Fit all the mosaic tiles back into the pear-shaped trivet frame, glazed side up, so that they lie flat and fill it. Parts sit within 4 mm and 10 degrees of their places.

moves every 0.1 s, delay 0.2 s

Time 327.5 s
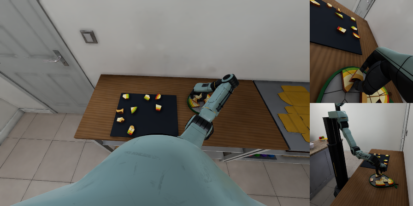C556 R579685385499600499416499554018t520530648i521579650m508554576r487551568e553630308

R502502501
hold
R499500500500500499500
hold
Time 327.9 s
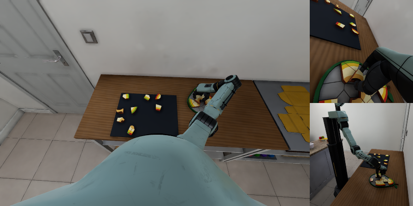C556 R581687386499600500416500554018t520530648i521579650m508554576r487551568e554629309

hold
R499500501
R499501501500501500500
R500503501
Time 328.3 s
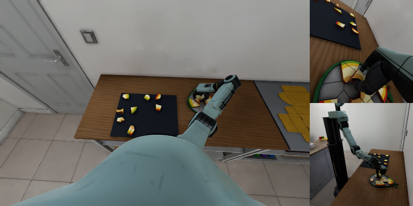C556 R581687386500600500416500554018t520530648i521579650m508554576r487551568e554630309

R500505500
R500505500
R500505500
R500506500
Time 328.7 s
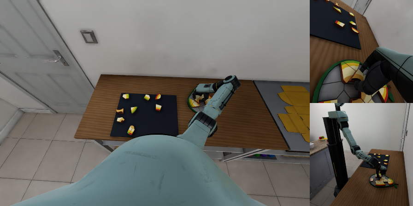C556 R581688386500600500417500555018t520530648i521579650m508554576r487551568e553630309

R500506500500499500500
R500504500
hold
R500501500
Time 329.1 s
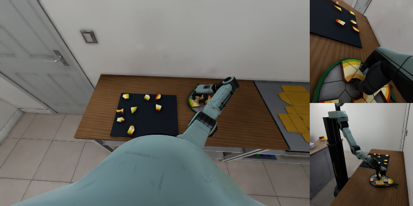C556 R581691386500600500416500554018t520530648i521579650m508554576r487551568e554629309

hold
hold
hold
hold
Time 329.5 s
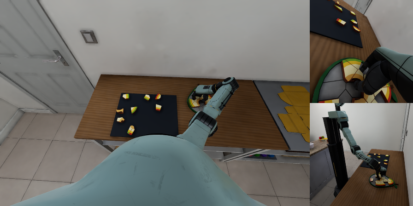C556 R581691386500600500416500554018t520530648i521579650m508554576r487551568e554629309

R501499500t502509498i501491498
Rt500503499i500497499
Rt499500500i500501500
Rt499500500
Rt500499500i500501500
hold
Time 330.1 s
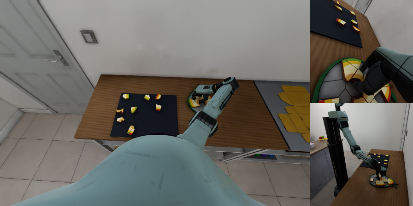C556 R581691386500600500416500554020t519528648i520581650m508554576r487551568e554629309

R500497499t501497500i500503500
R500493499t500494500i499507500m500499504r500499503
R499489500t500491500i500511500m500499507r500498507
R496485500500501500500t500492500i500510500m500500507r500497508
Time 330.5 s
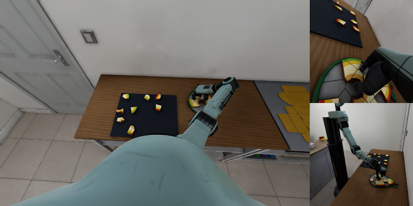C556 R581690386500600500416500554025t520525648i520585650m508554577r487551568e554629309

R488486498500502500500i500506500m499500507r500498507
R478489496500503500500t500498500m499499506r500499505
R468493494500505500500m500499505r500500503
R461496493500506501500
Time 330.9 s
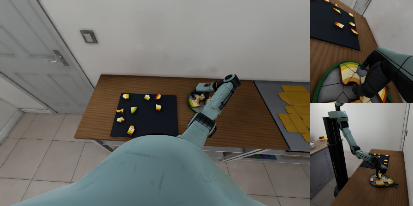C556 R576684385501600500418500557037t520518648i520594650m508553586r487548578e549635306

R454499492500506501500m500500502r500500501
R448500491499507501500
R443501491499508500500
R440501490500508500500
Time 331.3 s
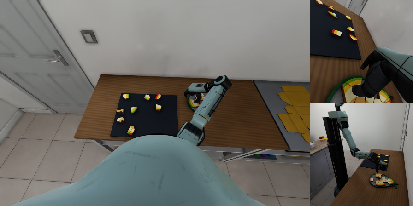C556 R560682382500600500423500564037t520517648i520594650m508552589r487548579e536648298

R438501489500509501500
R438500489500509501500
R438500490500509501500
R439501490500509501500
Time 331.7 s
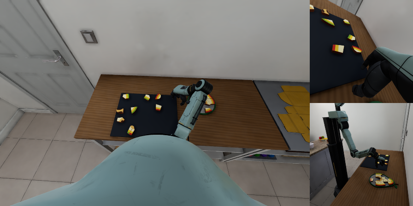C556 R530683377501600500433501575037t520517648i520594650m508552590r487548580e520659286

R439501489500508501500
R438500489500508501500
R438500490500509501500
R439500490500509501500
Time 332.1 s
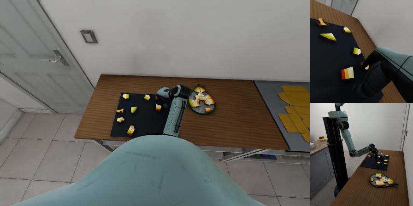C556 R503683372501600500444500583037t520517648i520594650m508552590r487548580e507664275

R439500489500509501500
R441501489500508501500
R445502491500508500500
R454503492500507500500
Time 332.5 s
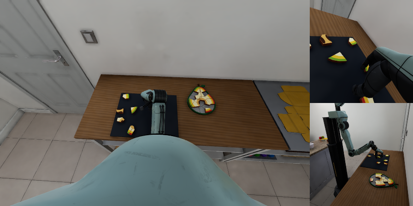C556 R476683367500600500456501590037t520517648i520594650m508552590r487548580e500666267

R464505494501505501500
R477506496501503501500
R488506498
R495504499
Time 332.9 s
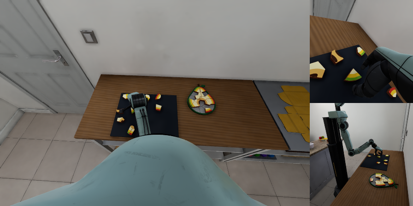C556 R461684365501600500464500593037t520517648i520594650m508552590r487548580e497666264

R499501500500500501500
hold
hold
hold
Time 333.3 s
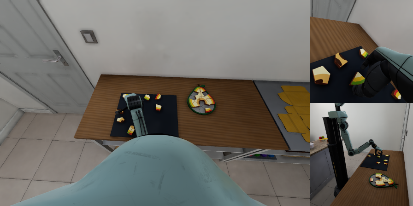C556 R459686364500600500464500593037t520517648i520594650m508552590r487548580e497666264

hold
R501500500
hold
hold
R501504499
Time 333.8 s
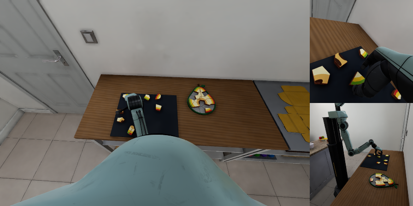C556 R459686364500600500464500593037t520517648i520594650m508552590r487548580e497666264

R501508499
R500510500
R500509501
R500508500
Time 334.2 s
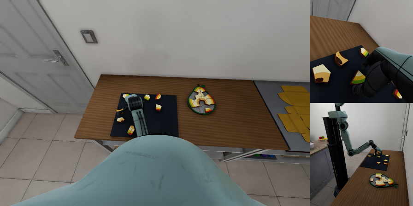C556 R459688364500600500464500593037t520517648i520594650m508552590r487548580e497667263

R500505500
R500502500
hold
hold
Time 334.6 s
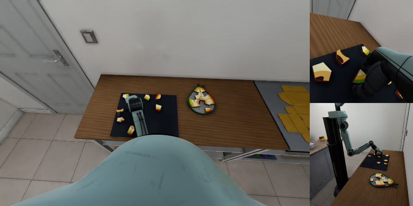C556 R459691364500600500464500593037t520517648i520594650m508552590r487548580e498667262

Rt500503500i500497500
Rt500505500i500495500
hold
Rt500504500i500495500
Rt500503500i500495500
Rt500503500i500495500
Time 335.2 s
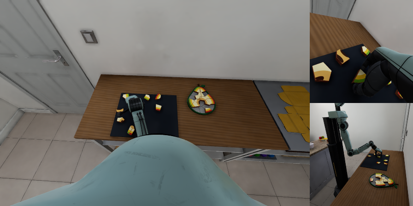C556 R459691364500600500464500593030t520522648i520589650m508552590r487548580e498667262

Rt500499500i500499500
Rt500504500i500496499m500500499r500500499
Rt501509499i501491498m500500496r500500497
Rt501513498i501488498r500500496
R500499500m500500496r500500496
